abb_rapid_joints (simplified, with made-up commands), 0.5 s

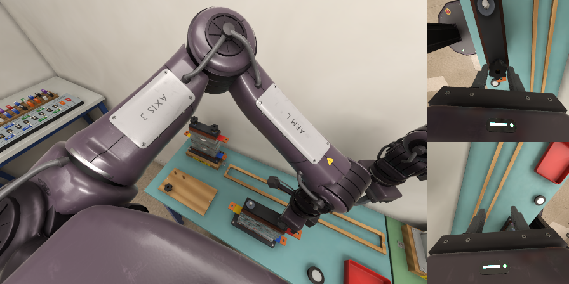R joints 112 42 -127 94 -67 15 19, 519 -261 265, 0 0 -100, -87 -50 0, 52. L joints 113 -11 -118 100 -54 16 95, 349 -97 242, 0 0 -100, 96 -26 0, 39. Torso joints 874. Base. Camera 125 34 780, 56 31 -77, 48 -88 0
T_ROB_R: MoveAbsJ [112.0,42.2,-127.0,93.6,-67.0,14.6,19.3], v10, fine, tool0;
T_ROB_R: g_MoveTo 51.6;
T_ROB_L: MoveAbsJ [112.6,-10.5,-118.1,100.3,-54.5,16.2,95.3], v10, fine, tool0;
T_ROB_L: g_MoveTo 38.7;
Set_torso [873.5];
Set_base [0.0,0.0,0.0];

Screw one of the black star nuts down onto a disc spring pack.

T_ROB_R: MoveAbsJ [112.1,42.3,-126.9,93.7,-67.1,14.6,19.4], v10, fine, tool0;
T_ROB_L: MoveAbsJ [116.4,-12.4,-120.8,101.2,-49.7,18.6,37.3], v40, fine, tool0;
T_ROB_L: g_MoveTo 0.0;
Set_torso [872.6];
Set_base [0.1,0.0,0.0];
